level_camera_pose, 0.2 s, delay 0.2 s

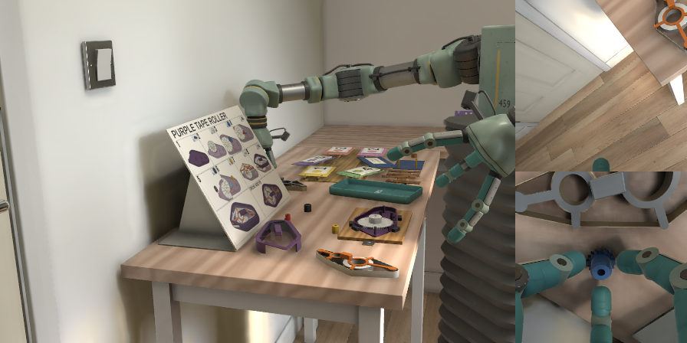R -11 413 1666, 0 100 0, -13 0 -99, 29, tips 0 -23 146, 20 11 146, -19 11 146. L 253 238 858, -70 64 32, 47 8 88, 142, tips 0 82 147, 71 -41 147, -71 -41 147. Base. Camera 441, -1 23 97, 100 4 0
R497603666500600500487500401029t500500500i500500500m500500500 L563560464430564532547508588142t500500500i500500500m500500500 B500500500

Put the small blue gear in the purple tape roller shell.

R497605666500600500487500401017t500506500i494497500m506496500
